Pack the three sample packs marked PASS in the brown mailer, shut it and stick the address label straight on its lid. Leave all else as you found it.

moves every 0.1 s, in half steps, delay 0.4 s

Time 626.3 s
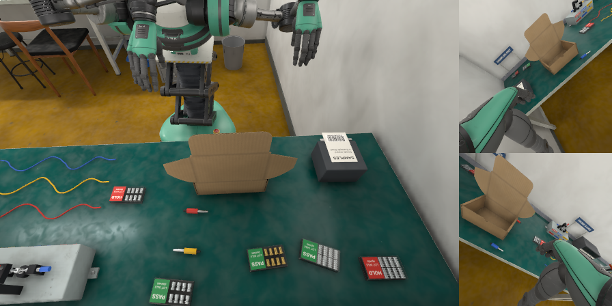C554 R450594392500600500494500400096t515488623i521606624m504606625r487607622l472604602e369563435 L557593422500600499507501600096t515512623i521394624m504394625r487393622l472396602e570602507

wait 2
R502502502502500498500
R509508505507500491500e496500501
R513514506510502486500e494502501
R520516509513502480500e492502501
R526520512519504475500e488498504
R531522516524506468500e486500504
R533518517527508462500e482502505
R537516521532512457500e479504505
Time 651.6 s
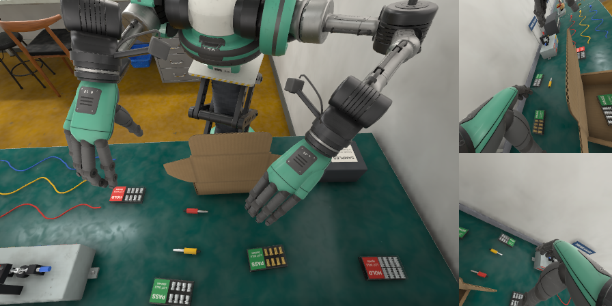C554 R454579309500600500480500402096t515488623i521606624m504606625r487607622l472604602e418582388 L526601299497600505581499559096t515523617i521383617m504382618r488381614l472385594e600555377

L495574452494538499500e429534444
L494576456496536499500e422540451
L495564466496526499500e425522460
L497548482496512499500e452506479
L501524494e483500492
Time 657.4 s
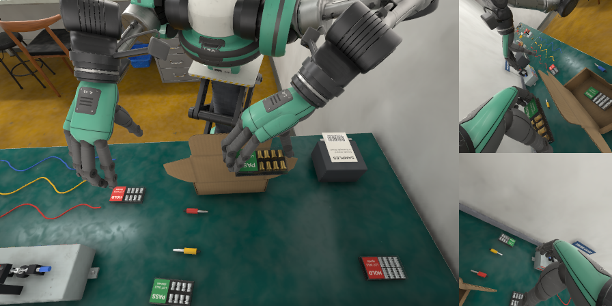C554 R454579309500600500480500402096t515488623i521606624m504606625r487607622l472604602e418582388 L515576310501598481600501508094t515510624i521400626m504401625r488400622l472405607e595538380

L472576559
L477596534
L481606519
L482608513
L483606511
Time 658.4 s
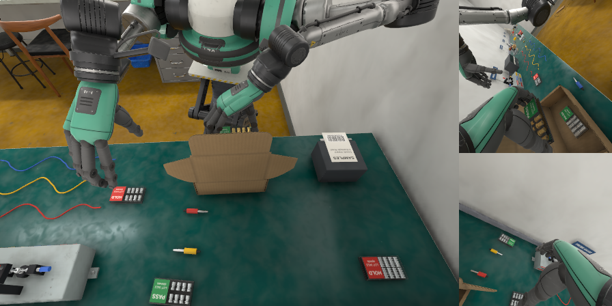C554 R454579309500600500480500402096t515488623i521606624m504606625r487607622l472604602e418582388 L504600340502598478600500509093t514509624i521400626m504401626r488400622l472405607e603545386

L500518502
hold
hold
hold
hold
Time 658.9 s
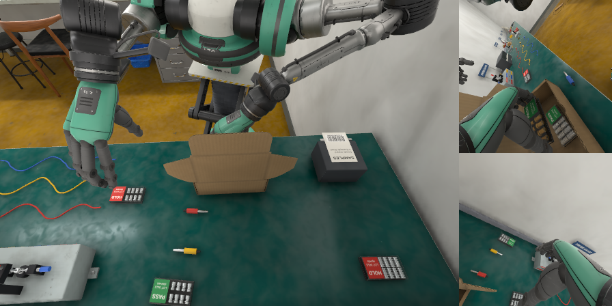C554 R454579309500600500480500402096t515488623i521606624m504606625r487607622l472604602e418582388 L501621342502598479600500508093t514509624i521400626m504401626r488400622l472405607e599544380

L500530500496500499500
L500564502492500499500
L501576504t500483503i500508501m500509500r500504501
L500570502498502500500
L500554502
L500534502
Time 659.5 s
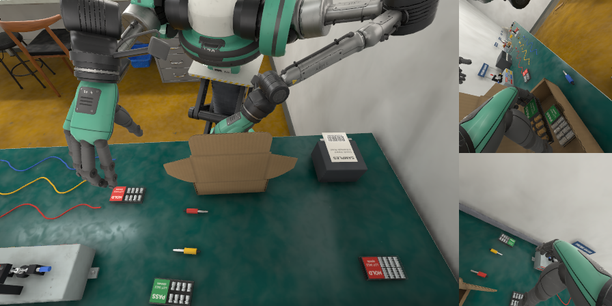C554 R454579309500600500480500402096t515488623i521606624m504606625r487607622l472604602e418582388 L501624341502597477600500509093t514509624i521400626m504401626r488400622l472405607e598544380

L500514500
hold
hold
hold
L500500500t499492502i500503501m500504501r500502500
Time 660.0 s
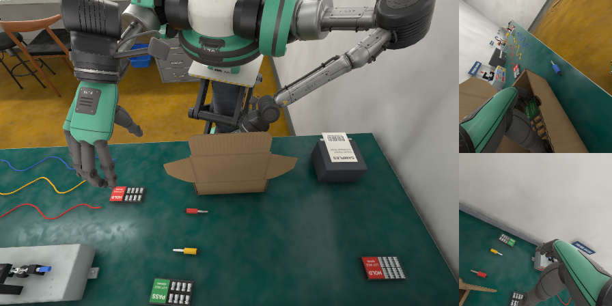C554 R454579309500600500480500402096t515488623i521606624m504606625r487607622l472604602e418582388 L501640342502597475600500507093t515510624i521401626m504401625r487401622l472405607e594548373

Lt500501500i500501500m500501500r500500501
L502500498i500499500m500499500r500499500l500499500
Lt500501500i500498500m500498500r500498500l500498499
L500500500m500497500r500497500l500498499
Lt500501500i500498500m500497500r500497500l500497499
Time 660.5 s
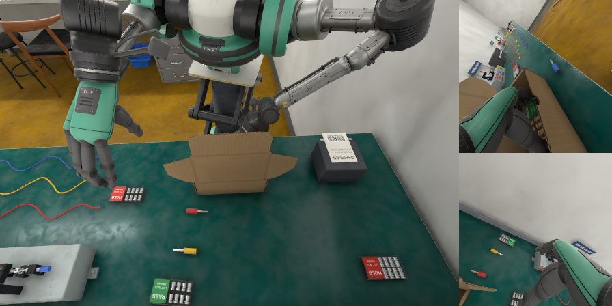C554 R454579309500600500480500402096t515488623i521606624m504606625r487607622l472604602e418582388 L501641342501597475600501507094t515511623i521401626m504401626r487401622l472405607e594549373

Lt500504498i500493498m500493499r500494498l500494497
Li500493497
Lt500501499i500496498r500496499l500494497
Lt500498501l499494497
Lr500499500
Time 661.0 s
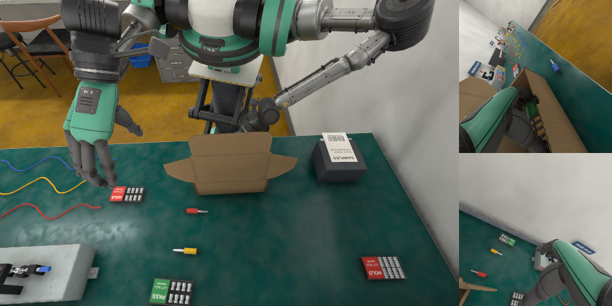C554 R454579309500600500480500402096t515488623i521606624m504606625r487607622l472604602e418582388 L501641342501597475600501507096t515514622i521397625m504397626r487397622l473402606e594549373

hold
Li501496498
Li501495498
L500490500i501495497
L500458500i500496498
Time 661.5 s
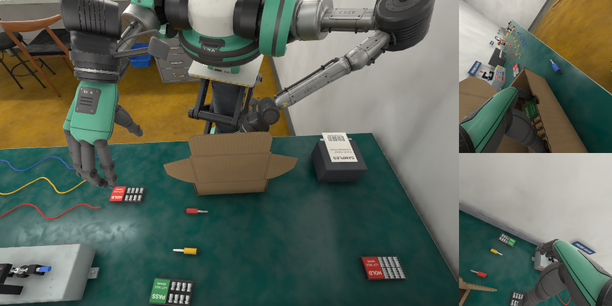C554 R454579309500600500480500402096t515488623i521606624m504606625r487607622l472604602e418582388 L501641342501597475600500507096t515515622i521395624m504392625r487391621l472394601e594549373

L500424502i500498499
L507402503506498499500e523464545
L519398505514498500500e544502552
L536414513525498502500
L549436517533496503500
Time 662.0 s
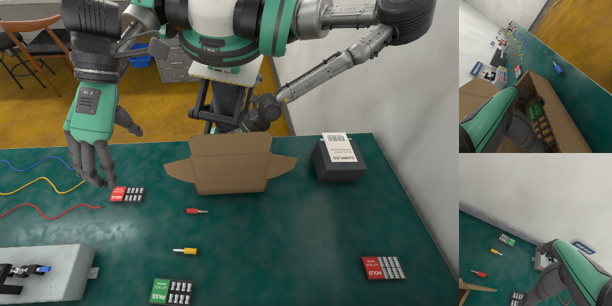C554 R454579309500600500480500402096t515488623i521606624m504606625r487607622l472604602e418582388 L502635341501597475600501508096t515515622i521395624m504392625r487391621l472394601e594546374

L553454518527492504500
L554464520518488501500
L552466523512488500500e534654536
L558460522508484499500e509686531
L567456518504478499500e489662532
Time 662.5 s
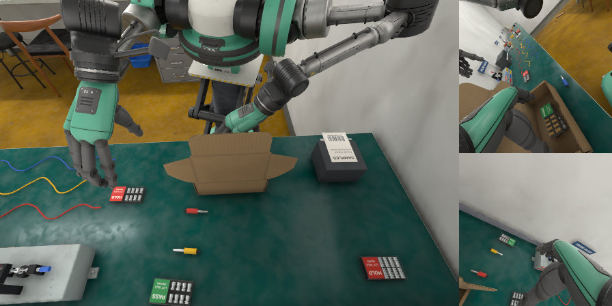C554 R454579309500600500480500402096t515488623i521606624m504606625r487607622l472604602e418582388 L510613345500600492599501511096t515514622i521396625m504392625r487391621l472394601e605549387

L560462511502478498500e488596528
L544474508501484496500
L523484503
L508496501502496498500
hold
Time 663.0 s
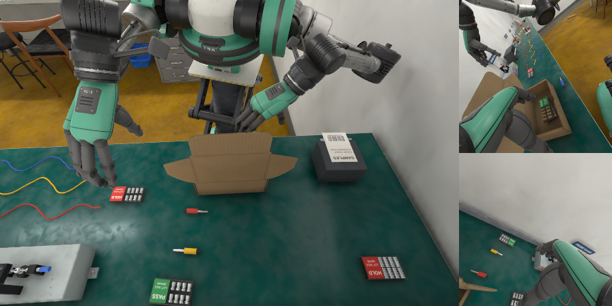C554 R454579309500600500480500402096t515488623i521606624m504606625r487607622l472604602e418582388 L525602350498600499597502526096t515514622i521396625m504392625r487391621l472394601e611589397

L502500500
hold
R500488502e508496501 L500488502e495498497
R501468504498500500500e519484505 L500472502e491490495
R503452504e528468510 L500456502498500500500e492474497
R501446504e530458512 L500448502e494462499
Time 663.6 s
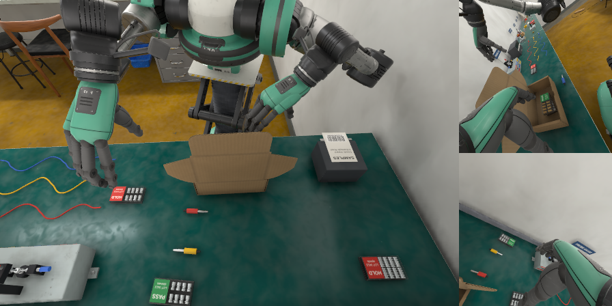C554 R454579309500600500480500402096t515488623i521606624m504606625r487607622l472604602e418582388 L529600350500600500595500531096t515514622i521396625m504392625r487391621l472394601e610594399

R500450502e528456510 L500448502e496456499
R500458498e526460510 L498456500e496458499
R497476496502500500500e524470513 L498470498502500500500e494468503
Re520486511 L497488496e493484505
R500502498
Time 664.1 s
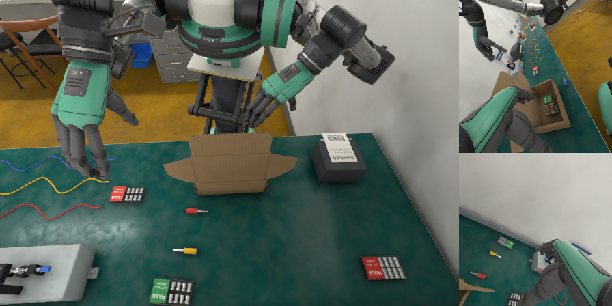C554 R454570310500600499480499402096t515488623i521606624m504606625r487607622l472604602e423576390 L530591351500600499595501531096t515514622i521396625m504392625r487391621l472394601e609590398

hold
hold
hold
hold
B500498504
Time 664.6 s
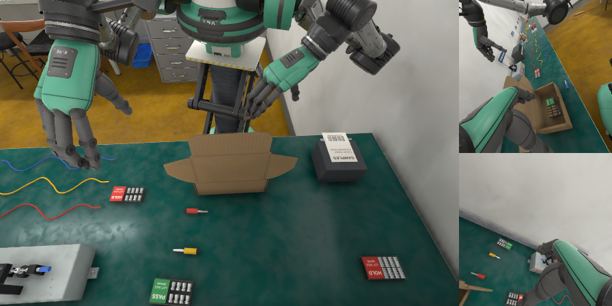C554 R454564310500600500480500402096t515488623i521606624m504606625r487607622l472604602e429569392 L529585351500600500595500531096t515514622i521396625m504392625r487391621l472394601e607583399

B500494513
B500488525
B500482536
B500477546
B500473555
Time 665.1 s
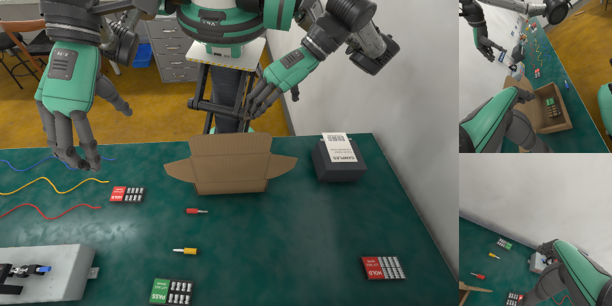C554 R454564309500600500480500402096t515488623i521606624m504606625r487607622l472604602e429569392 L530585350500600500595500531096t515514622i521396625m504392625r487391621l472394601e607583399

B501470563
B501466570
B501464575
B501462579
B502461581
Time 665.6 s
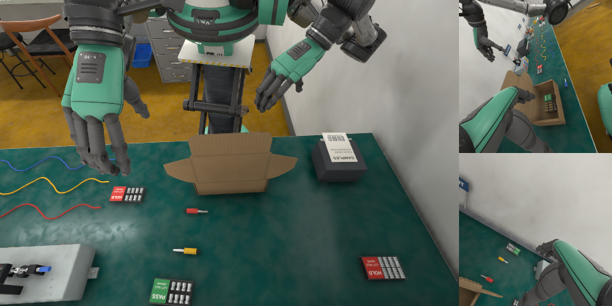C554 R466564307500600500494500400096t515488623i521606624m504606625r487607622l472604602e429569386 L535585359500600500590500545096t515514622i521396625m504392625r487391621l472394601e605583418

B502461581
B502462579
B501464576
B501466571
B501468565
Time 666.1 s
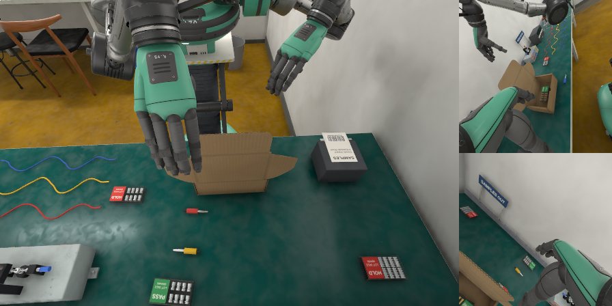C554 R490564309500600500522500403096t515488623i521606624m504606625r487607622l472604602e432569373 L541585377500600500574500568096t515514622i521396625m504392625r487391621l472394601e592583453

B501472557
B500477549
B500482539
B500486528
B500492516
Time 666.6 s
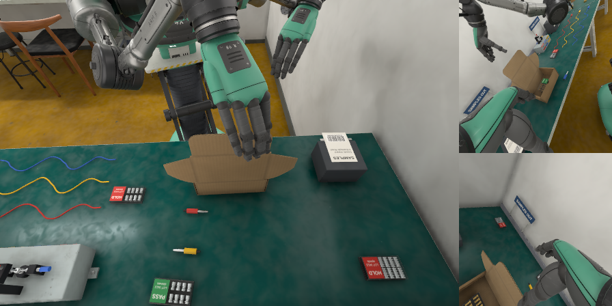C554 R511564316500600500548500412096t515488623i521606624m504606625r487607622l472604602e439569363 L543585396500600500553500585096t515514622i521396625m504392625r487391621l472394601e571583483

hold
hold
hold
hold
hold
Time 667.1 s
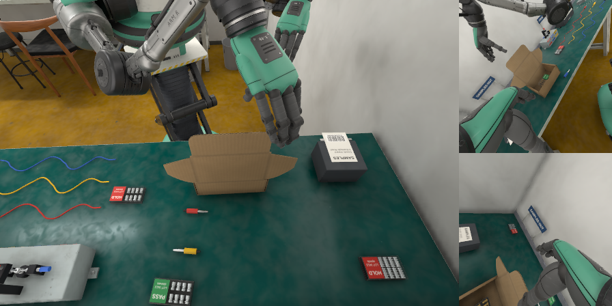C554 R521564321500600500559500419096t515488623i521606624m504606625r487607622l472604602e443569358 L541585404500600500541500591096t515514622i521396625m504392625r487391621l472394601e559583495

R474506475498508498500t500501500i500499500m500499500r500499500l500499500e473504482
R450516451497516496500t500505501i500495501m500495500r500495500l500497502e444508464
R432524435497522494500i500494501e423506455
R427528430497524494500t500507501i500493501m500495500r500495500e415500456
R427536430497524496500i500496500m500495500r500495500l500497501e418506466
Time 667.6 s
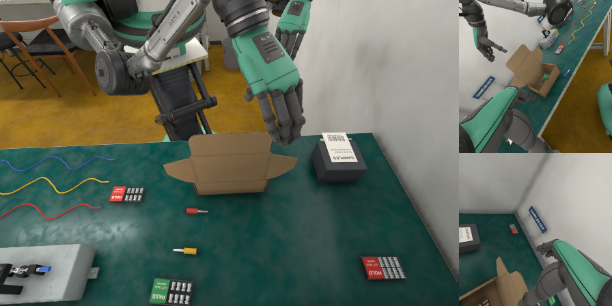C554 R521564321500600500559500419096t515488623i521606624m504606625r487607622l472604602e443569358 L542585404500600500541500591096t515514622i521396625m504392625r487391621l472394601e559583495

R432548433499526496500t500504501i500499500m500499500l500496502e435520481
R438558436499526496500t500514501i500494501m500497500
R444566437499524496500t500503500i500498500m500499500l500501500
R447574441502524498500t500508500i500495500m500496500l500499500
R449578445502524498500t500493499i500503499m500499500
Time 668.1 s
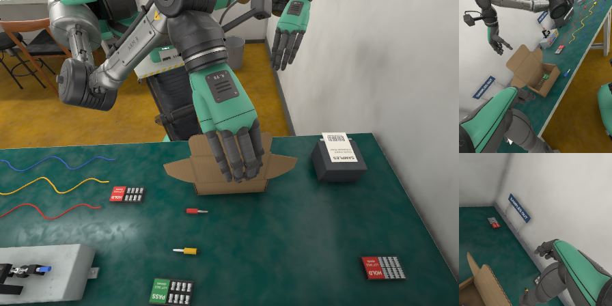C554 R505571305503600496543495410087t515496624i521597626m504599625r488599622l472600604e424571348 L541585404500600500541500591096t515514622i521396625m504392625r487391621l472394601e559583495

R452580446502524498500
R452580446502524498500
R454578446500524498500
R453578444500522498500
R451578442499522496500t500499500
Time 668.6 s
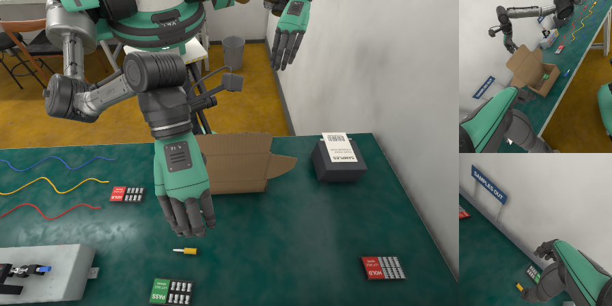C554 R490589289506600496521495402076t515504625i521593626m504596625r488598622l472597606e412580348 L542585404500600500541500591096t515514622i521396625m504392625r487391621l472394601e558583495

R451576442497522496500
R451576442496522499500
R453574444496520499500
R460572449498518498500
R468566458498514498500
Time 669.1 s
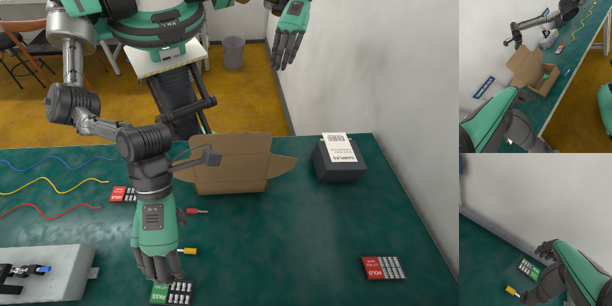C554 R478611274508600496500496400084t515498624i521596625m504596625r488598622l472597605e407586350 L542585404500600500541500591096t515514622i521396625m504392625r487391621l472394601e558583495

R482550476498508498500
R495532493
R500516500
hold
hold
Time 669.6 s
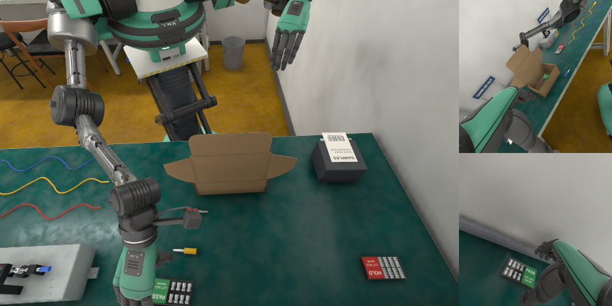C554 R466630260508599493483495402085t515497624i521596625m504596625r488598622l472597605e409588351 L542585404500600500541500591096t515514622i521396625m504392625r487391621l472394601e558583495

hold
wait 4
R504524497t500505500i500494500m500495500r500495500l501485504
R505548495
R504554497t500504500i500494500m500495500r500495500l501488502
R502540500t500504500i500494500m500495500r500495500l500494500
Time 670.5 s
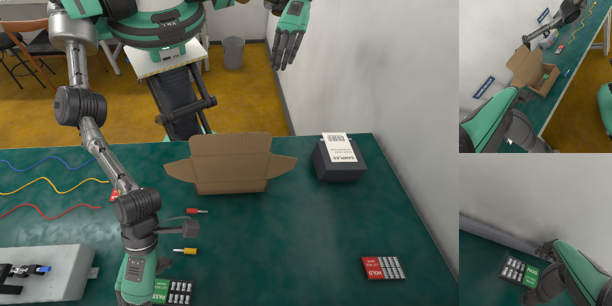C554 R465635259509599492481494402085t515497624i521596625m504596625r488598622l472597605e409589352 L542585404500600500541500591096t515514622i521396625m504392625r487391621l472394601e558583495

R500522500t500504500i500494500m500495500r500495500l500495500
R498510500t500505500i500494500m500495500r500495500l500495500
Rt500505500i500494500m500495500r500495500l500495500
Rt500506500i500495500m500495500r500495500l500495500
Rt500506500i500495500m500495500r500495500l500495500
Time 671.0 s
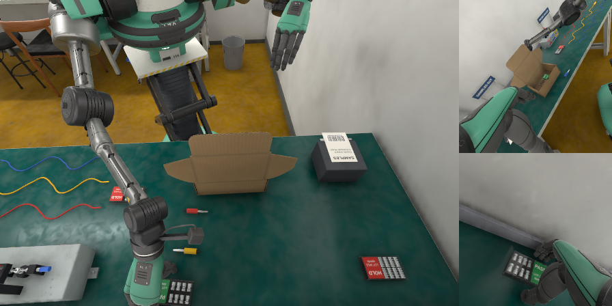C554 R467644258509599492482494402072t515502624i521588625m504590625r488591622l473581609e413590353 L542585404500600500541500591096t515514622i521396625m504392625r487391621l472394601e558583495

Rt501507500i500495500m500495500r500495500l500495500
Ri500495500m500495500r500495500l500495500
R498504498t501508500i500496500m500495500r500495500l500495500
R498498498t500508501i500495500m500495500r500495500l500495500
Rt500508501i500496500m500495500r500495500l500495500
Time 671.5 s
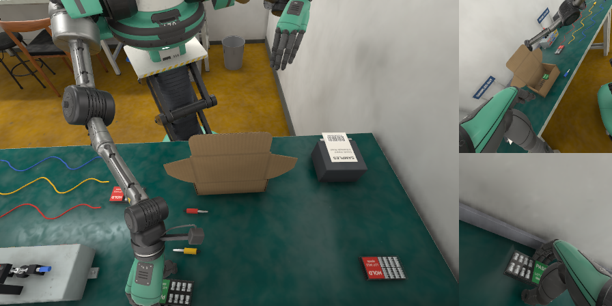C554 R467645258509599493482495402063t514503624i521579625m504582625r488583622l473573609e414589353 L542585405500600500541500591096t515514622i521396625m504392625r487391621l472394601e558583495

Rt500503500i500496500m500495500r500495500l500495500
Ri501500500m499500500r500499500l500498500
Rt500509500i500498500m500499500r500499500l500507500
Rt500517499i500494499m500498499r500498500
Rt501521498i499491498m500495498r500497499
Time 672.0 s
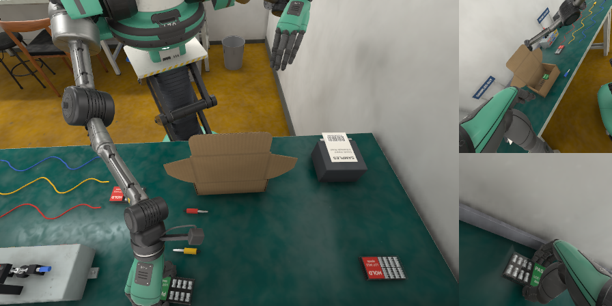C554 R467644258509599493481495402051t515508624i521573625m504574625r488575622l472565609e413590353 L542585404500600500541500591096t515514622i521396625m504392625r487391621l472394601e559583495

Rt500519498
Rt500520498i500488498m500493499l500498500
Ri500489498l500498500
hold
hold
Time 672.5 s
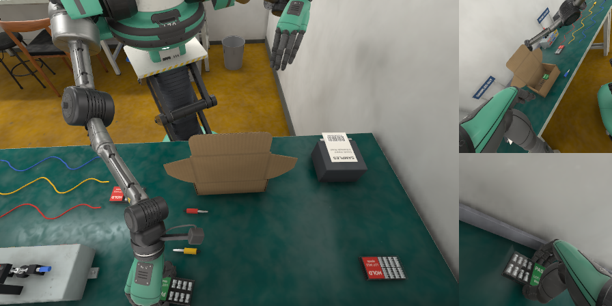C554 R466644258509599492482494402048t516510624i521572625m504574625r487575622l472569609e413590353 L542585404500600500541500591096t515514622i521396625m504392625r487391621l472394601e559583495

R500470500
R496438503
R483414509500498500500
R466406519502496500500
R449408528504494499500t499521497m501494498e424498491
R438416533504492499500
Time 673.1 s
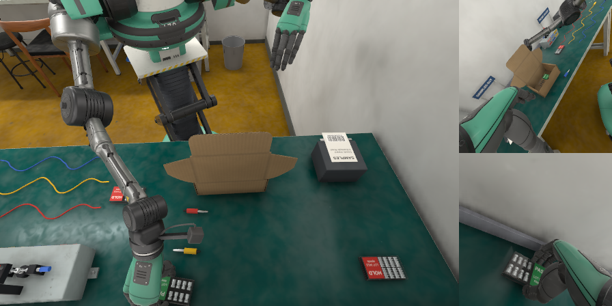C554 R466640258509599492481494402047t516510625i521572626m504573626r487574621l472568609e413590353 L542585404500600500541500591096t515514622i521396625m504392625r487391621l472394601e558583495

R429426541506492501500
R428428547506492499500
R436434560508492497500
R450438572510494497500
R470444585509496495500
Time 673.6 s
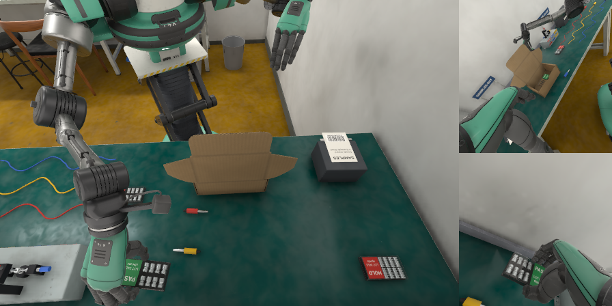C554 R455618265509599494486496401047t515510624i521572626m504573625r487574621l472568609e396590351 L542585404500600500541500591096t515514622i521396625m504392625r487391621l472394601e559583495

R490450595511498492500
R505458600511500490500e470500513
R517464601511502490500
R527468601511502490500
R535472600510502488500e504502499
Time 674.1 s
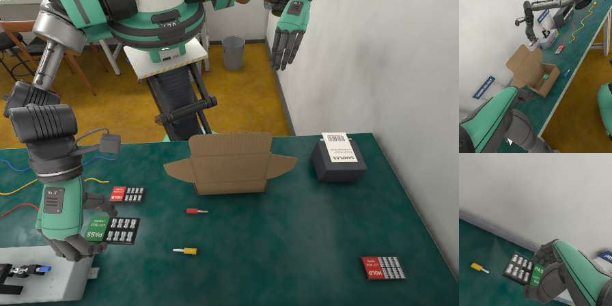C554 R442602284513599500491502400047t515510624i521572626m504573625r487574621l472568609e377589355 L542585404500600500541500591096t515514622i521396625m504392625r487391621l472394601e559583495

R543476599510502488500e495484493
R547480598510504488500e494468485
R551482598511504490500e501464480
R556488595509502491500e515466476
R566496589505502493500e528466472
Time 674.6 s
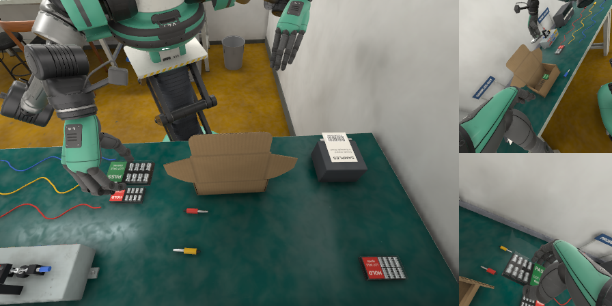C554 R448593310522597508490510401047t515510624i521572626m504573625r487574621l472568609e373590358 L542585404500600500541500591096t515514622i521396625m504392625r487391621l472394601e559583495

R573508582e548468469
R583520567498500500500e566468468
R590536549495498505500e579468470
R592550523489496510500e583462474
R589562501484494514500e585472484
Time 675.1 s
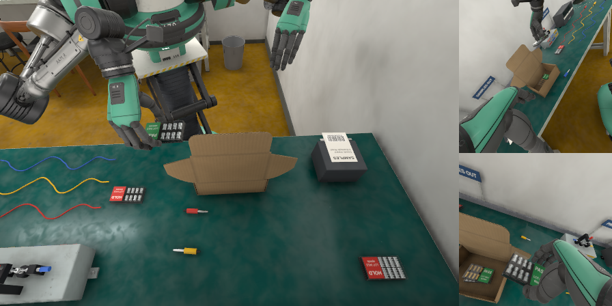C554 R463591335529595512488516402047t515510624i521572626m504573625r487574621l472568609e375582352 L542585404500600500541500591096t515514622i521396625m504392625r487391621l472394601e559583495

R585568486482494517500e586492495
R580570482482494517500e586508506
R570572484484494514500e574514509
R557568488488496512500
R535554491493498507500
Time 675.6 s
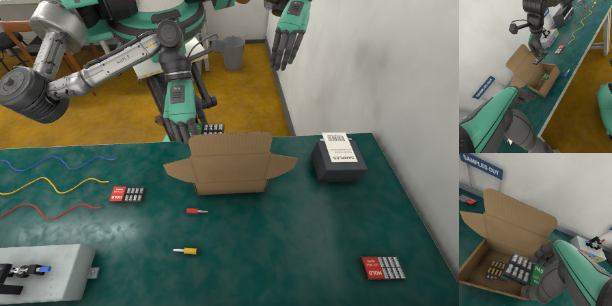C554 R486603342520598504490506401047t515510624i521572626m504573625r487574621l472568609e396574345 L542585404500600500541500591096t515514622i521396625m504392625r487391621l472394601e559583495

R516538496
R502520500
hold
hold
Rt498520497r501498500
